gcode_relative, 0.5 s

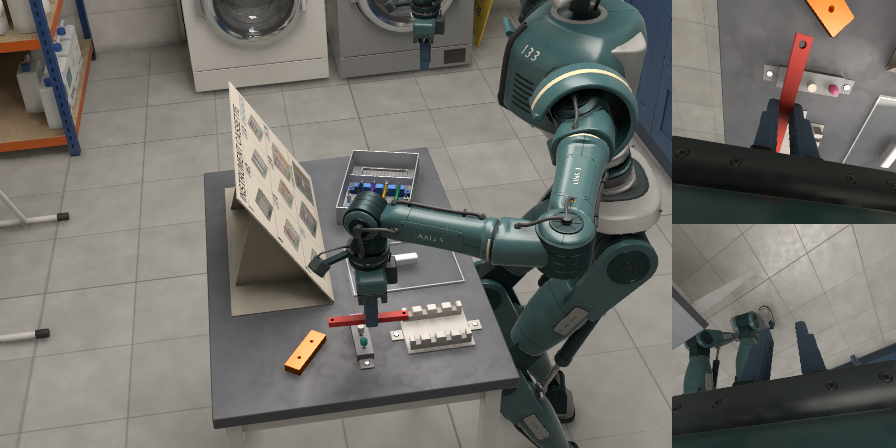R 293 -387 951, -1 0 -100, -14 -99 0, 26. L 420 454 911, 0 2 -100, 11 -99 -2, 13. Base. Camera 385 1587 1968, 6 -79 -60, -100 -3 -5

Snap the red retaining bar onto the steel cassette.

T2 G91 G1 X-3.1 Y-113.6 Z-5.6 A-0.1 B0.2 C-3.8 S0.0
